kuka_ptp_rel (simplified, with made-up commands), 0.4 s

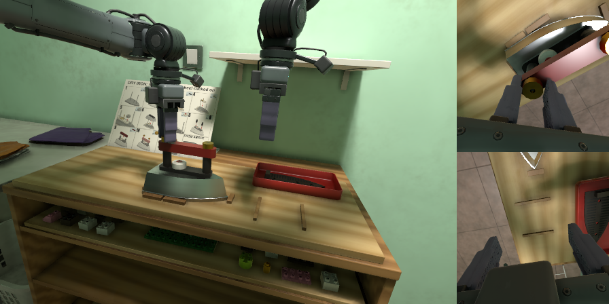R joints 58 43 -103 113 -65 -34 63, 298 -185 215, 0 0 -100, 100 3 0, 94. L joints -1 3 -24 91 -71 -88 -128, 317 61 165, 0 0 -100, -68 -73 0, 31. Torso joints 729. Base. Camera -204 -221 321, 92 22 -31, 25 -97 7

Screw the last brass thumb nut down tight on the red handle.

L: PTP_REL {A1 -4.14, A2 0.29, A3 -0.68, A4 3.69, A5 21.50, A6 -1.26, A7 26.89}
L: GRIP(40.8)
